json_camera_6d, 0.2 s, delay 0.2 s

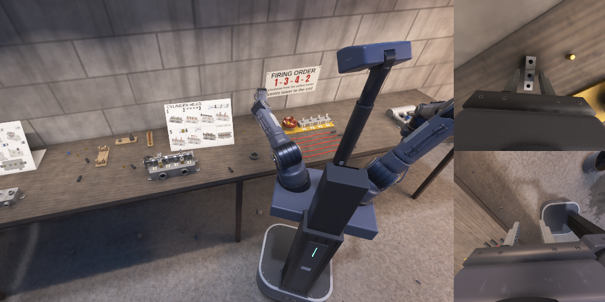R 944 -22 1255, 2 74 68, -28 65 -70, 40. L 255 -260 1763, 9 58 81, 94 22 -26, 40. Base. Camera 1037, -2 -73 -68
{"right": {"position": [0.944, -0.022, 1.255], "rotation": [0.959, 0.180, -0.219, -0.283, 0.653, -0.703], "gripper": 0.040}, "left": {"position": [0.255, -0.260, 1.763], "rotation": [0.335, -0.780, 0.528, 0.938, 0.224, -0.264], "gripper": 0.040}, "base": [0.000, 0.000, 0.000]}

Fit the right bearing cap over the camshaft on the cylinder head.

{"right": {"position": [0.944, -0.022, 1.255], "rotation": [0.959, 0.180, -0.219, -0.283, 0.653, -0.702], "gripper": 0.040}, "left": {"position": [0.255, -0.260, 1.763], "rotation": [0.336, -0.780, 0.528, 0.938, 0.225, -0.265], "gripper": 0.000}, "base": [0.000, 0.000, 0.000]}
